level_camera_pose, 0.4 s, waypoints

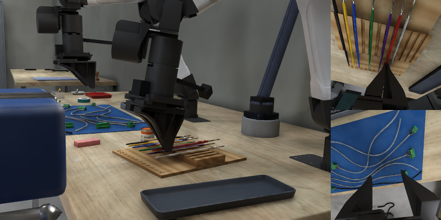R -222 81 1026, 2 100 2, 42 1 -91, 75. L 10 165 644, -14 99 -9, 58 1 -81, 3. Camera 197, 0 15 99, 100 -3 0
R444520506502600502542501409075 L503541411486599491558501419003

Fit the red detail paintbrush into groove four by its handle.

L496538418484598490558501418000
